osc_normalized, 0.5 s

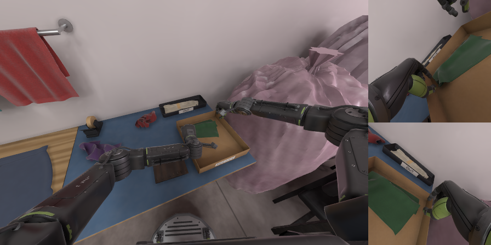R 646 -247 913, 21 4 -98, 93 31 21, 11, tips 15 29 124, 15 65 125, 7 44 74, -10 40 66, -21 39 59. L 561 -54 844, 45 14 -88, -89 4 -45, 10, tips 15 -29 124, 15 -65 125, 7 -43 74, -10 -40 66, -21 -39 60. Base. Head -3 46. Camera 105 -6 1423, 69 -3 -72, -5 -100 0

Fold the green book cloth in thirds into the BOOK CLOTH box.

[0.000, 0.000, 0.000, 0.000, 0.000, 0.000, 0.78, 0.000, 0.000, 0.000, 0.000, 0.000, 0.000, 0.000, 0.000, 0.000, 0.000, 0.000, 0.000, 0.000, 0.000, 0.000, -0.009, 0.051, 0.242, -0.111, 0.240, -0.072, 0.79, 0.000, 0.000, 0.000, 0.000, 0.000, 0.000, 0.000, 0.000, 0.000, 0.000, 0.000, 0.000, 0.000, 0.000, 0.000, 0.000, 0.000, 0.000, 0.000, 0.000]
